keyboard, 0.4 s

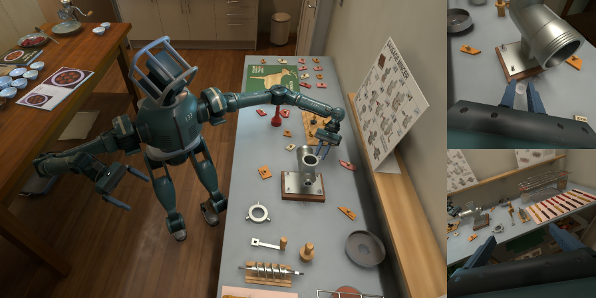R -330 779 547, 86 40 -32, -35 0 -94, 110. L 406 1019 897, -41 67 -62, -77 11 63, 23. Base. Camera 1118, -4 73 69, 100 5 0

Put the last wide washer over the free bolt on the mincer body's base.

L> d1 f12 s40 q2 j7 x5
